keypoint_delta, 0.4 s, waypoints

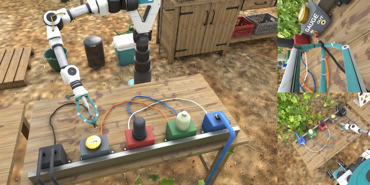R -259 876 685, 42 61 -67, -32 79 52, 11, tips 0 -16 198, 9 3 198, -10 3 198. Base. Camera 1705, -1 69 72, 100 1 0

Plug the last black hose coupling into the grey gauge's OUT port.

R503519459442505479456487470t500502499i489495496m512498496 B500500500
